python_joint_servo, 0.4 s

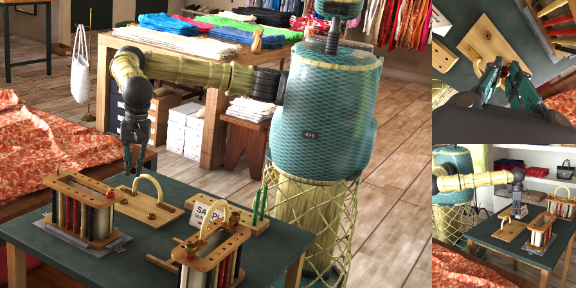R joints 103 62 83 99 97 93 16, 748 -407 146, 0 1 -100, 34 -94 0, 17. Torso joints 541. Base. Camera 2037 277 801, -88 -30 -36, -36 93 10
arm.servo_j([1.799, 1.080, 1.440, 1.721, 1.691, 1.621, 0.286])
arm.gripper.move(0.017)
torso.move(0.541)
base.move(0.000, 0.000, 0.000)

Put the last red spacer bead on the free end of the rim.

arm.servo_j([1.838, 1.017, 1.452, 1.489, 1.700, 1.694, 0.087])
arm.gripper.move(0.000)
torso.move(0.540)
